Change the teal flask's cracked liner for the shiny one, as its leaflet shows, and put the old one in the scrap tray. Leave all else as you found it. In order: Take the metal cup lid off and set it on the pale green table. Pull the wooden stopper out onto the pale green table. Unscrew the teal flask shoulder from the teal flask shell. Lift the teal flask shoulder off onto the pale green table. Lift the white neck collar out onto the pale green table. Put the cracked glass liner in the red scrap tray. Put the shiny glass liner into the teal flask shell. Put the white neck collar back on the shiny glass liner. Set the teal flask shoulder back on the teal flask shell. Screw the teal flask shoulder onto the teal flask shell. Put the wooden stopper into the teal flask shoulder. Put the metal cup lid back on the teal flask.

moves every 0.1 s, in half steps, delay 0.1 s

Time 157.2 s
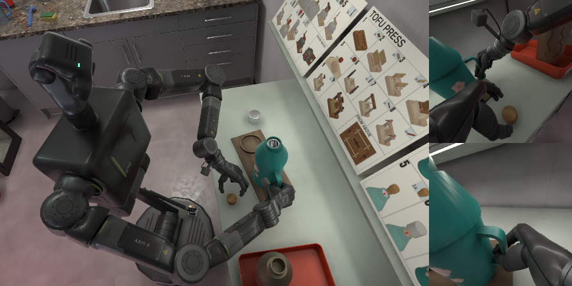C555 R549738365488571570599500517000t515539624i524547625m507548626r490541561l479540555e471681283 L503737358496594466401500513060t515491624i524415625m507416625r490460566l479461559e485676456

Rt500505499
Ri499498499m499497499
Ri500498499
Rm500497499
Rt501505498
hold
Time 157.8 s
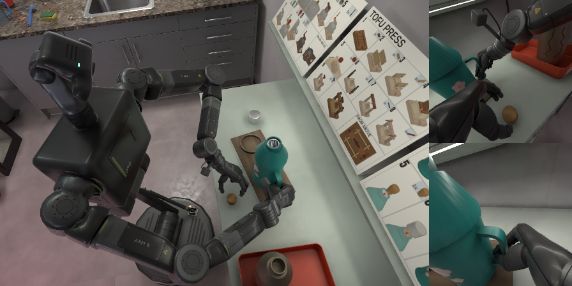C555 R549738365488571570599500517000t514539624i523545624m506547626r490541561l479540555e471681283 L503737358496594466401500513060t515491624i524415625m507416625r490460566l479461559e485676456

Rt501504499i501502501m500500499
Rt501505499i501504501m500501499 L498500499
L497510495
Rt500504498i500498499m500497499 L496524493
L495534488
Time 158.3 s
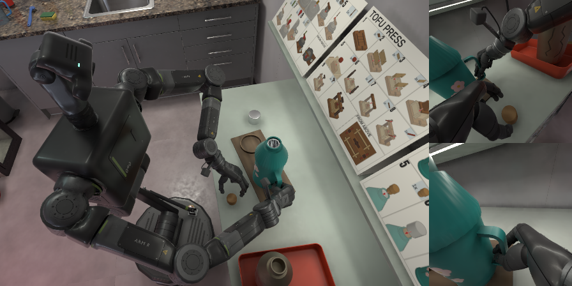C555 R549738365488571570599500517000t514540624i524547624m506549625r490541561l479540555e471681283 L503739358496594466401500514060t515491624i524415625m507416625r490460566l479461559e485677455

L495534488
Ri500504501m500500499 L497530489
L497522489
L498514493
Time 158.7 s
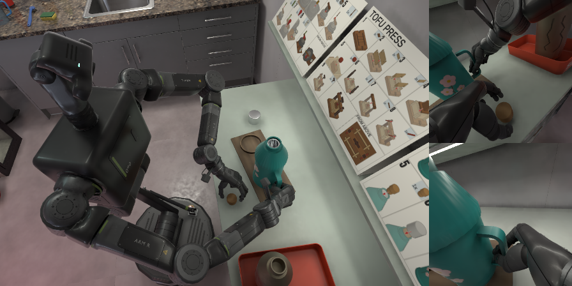C555 R549738365488571570599500517000t514539623i523546624m506549625r490541561l479540555e471681283 L503745356496594466401500514060t515491624i524415625m507416625r490460566l479461559e484682452

hold
hold
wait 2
Lt500495500i500505500m500504500
Lm500505500
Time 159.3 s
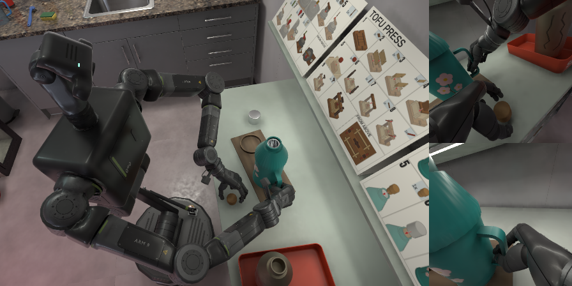C555 R549738365488571570599500517000t514539623i523547624m506549625r490541561l479540555e471681283 L502746355496594466401500514059t515490624i524417625m507416625r490460566l479461559e484682452

Lt500495500i500505500m500505500
Lt500496500i500505500m500505500
Lt500496500i500505500m500505500
Lt500496500i500505500m500505500
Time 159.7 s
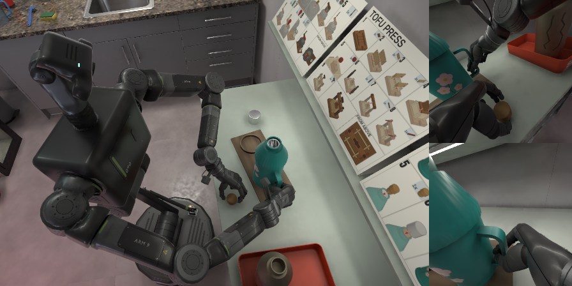C555 R549738365488571570599500517000t514539623i523547624m506549625r490541561l479540555e471681283 L502746355496594466401500514046t515484624i524424625m506423625r490460566l479461559e484682452

Lt500496500i500505500m500505500
Lt499496500i500505500m500505500
Lt499496500i500505500m500505500
Lt500501500i500505500m499500500
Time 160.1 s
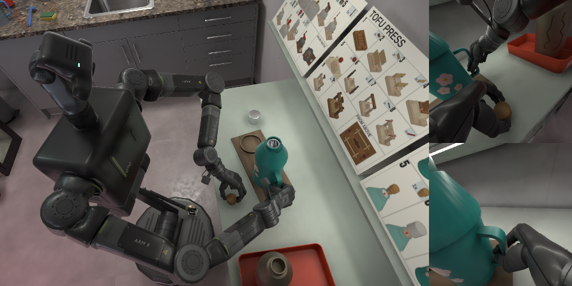C555 R549738365488571570599500517000t514539623i523547624m506549625r490541561l479540555e471681283 L503746355496594466401500514037t515481625i524429625m507428626r490460566l479461559e484682452

Lt500499500i500501500m500501500
Lt500493499i500501500m500503499
Lt501487498i500503499m500506498r500500497l501499498
hold
L498488499i499505499m500507498r500500497l501499497
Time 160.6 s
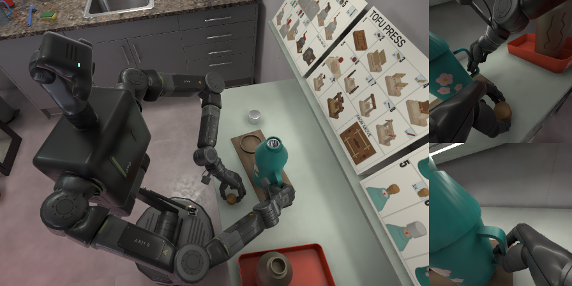C555 R549738365488571570599500517000t514539623i523547624m506549625r490541561l479540555e471681283 L503746355496594466401500514035t515480624i524430625m506429625r490460564l479461558e484682452

L499462502500498500500r500500497
L504430507500494500500i499505499l500500498
L510404515500490500500r500500497l500500498e517452515
L517390521500488500500e520438520
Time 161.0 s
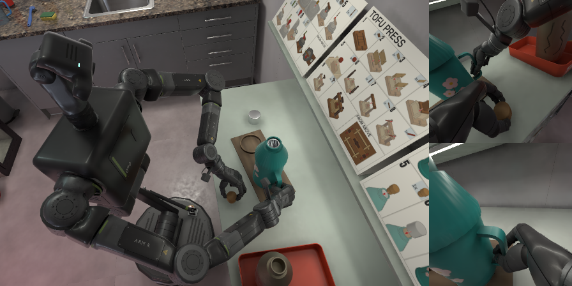C555 R549738365488571570599500517000t514539623i523547624m506549625r490541561l479540555e471681283 L503737357497594466401500511035t515480624i524431625m506429625r491460561l479460555e486677454

L520384524500486500500t501487498i499506499m500507498r500500497l500500498
L522382527502486501500t501485497m500508498l500499498
L523384529502488501500t501484497i499507499r499499498l500499498
L527386532500488500500l500499498e503430526
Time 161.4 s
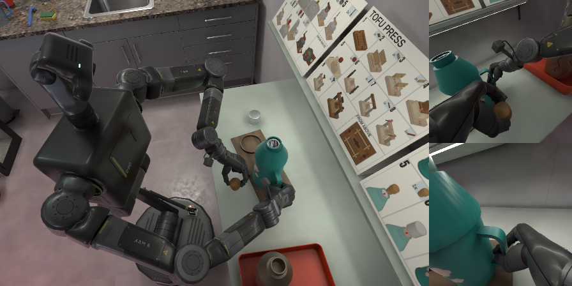C555 R549738365488571570599500517000t514539623i523547625m506549625r490541561l479540555e471681282 L508715362500594466400500502035t515480624i523431625m507429625r491460558l479459553e488665458

L528388534500486500500
L530392535500486500500t501485497r500499499l500499499
L529400537500488500500t501489498i500505498m499506498
L531410537500490500500r500498499
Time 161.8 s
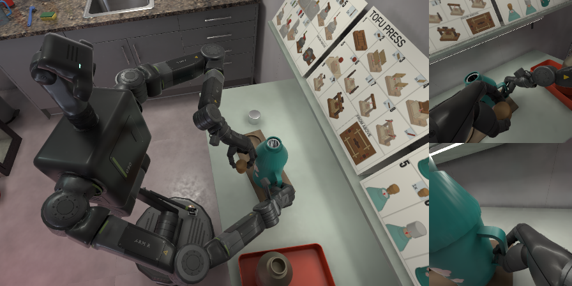C555 R549738365488571570599500517000t514539623i523547625m506549625r490541561l479540555e471681282 L514693369503594465400500492035t515480624i523431626m507429626r490459557l478458551e487653463

L534418542502490501500
L541428546502488501500
L544442551500488500500e478466529
L548460554500488500500e473478532
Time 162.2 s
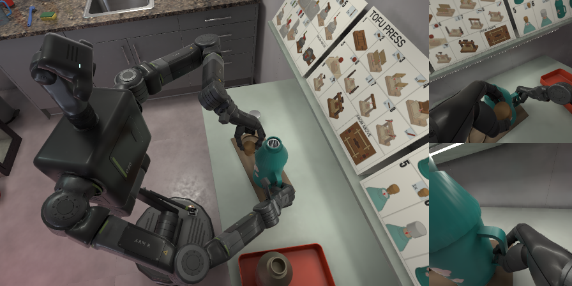C555 R549738365488571570599500517000t514539623i523547625m506549625r490541561l479540555e471681282 L522678378505594466401500485035t515480624i524431625m506429625r490457556l478458551e484646469

Ri501502500 L549476557500490500500
Ri501502500 L544490553500492500500
L533502540500494500500
L520502524501494498500
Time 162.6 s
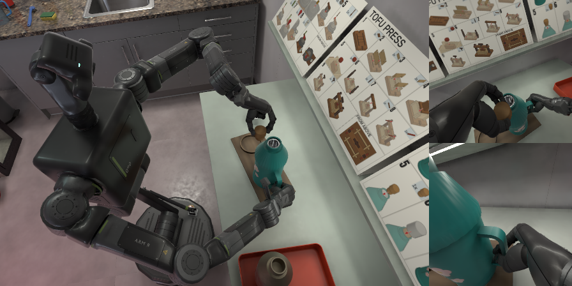C555 R549738365488571570599500517000t514539623i523547624m506549625r490541561l479540555e471681282 L531675389507594466402500479035t515480624i524431625m506429625r490457556l478458551e479645474

L508502510
hold
L497498497
hold
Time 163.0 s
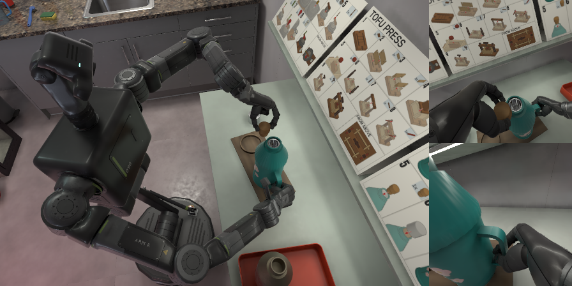C555 R549738365488571570599500517000t514539623i523547624m506549625r490541561l479540555e471681282 L534675391508594467403500477035t515480624i524431625m506429625r490457556l478458551e478645474

hold
L513498483
L529500468
L540504459
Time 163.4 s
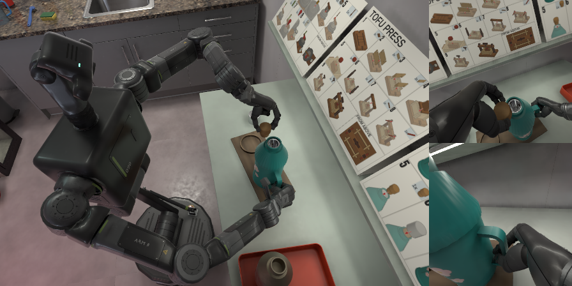C555 R549738365488571570599500517000t514539623i523547624m506549625r490541561l479540555e471681282 L536675388508594467403500477035t515480624i524431625m506429625r490457556l478458551e481646472

L540508459
L526518472
Ri500499499m500496499 L509528488t499489498m501506498
L499530498
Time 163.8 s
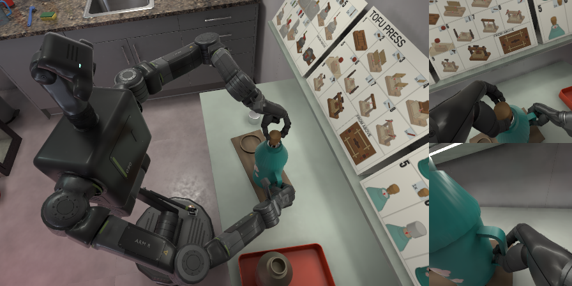C555 R549738365488570570599500517000t514539623i523546624m506549625r490541561l479540555e471681282 L542679383508594467403500477035t515480624i524431625m506429625r490457556l478458551e485648466

L496526499
Ri501504501m499500499 L496522499e497506503
L497522497e500504500
L499512498
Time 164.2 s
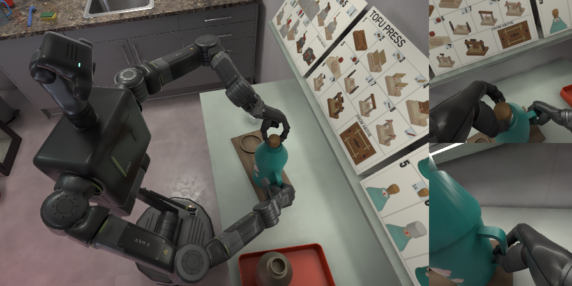C555 R549738365488571570599500517000t514539623i523546624m506549625r490541561l479540555e471680282 L542684383508594467403500477035t514480624i524431625m507429625r490457556l478458551e485649467

Lt502489498
hold
Li499504500m499506499
hold
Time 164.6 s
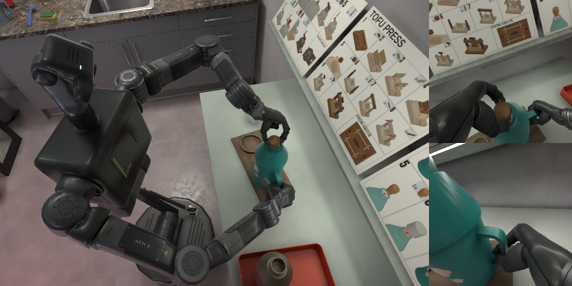C555 R549738365488571570599500517000t514539623i523547624m506549625r490541561l479540555e471681282 L542685383508594467403500477035t515480624i524431625m507429625r490457556l478458551e485650467

Lt500494499i499502499m500503499
L496500499t499500500i500500499m501500500
Rt501504499 Lt500501500i500499500m501499500
Lt500501500i500498500m500498500
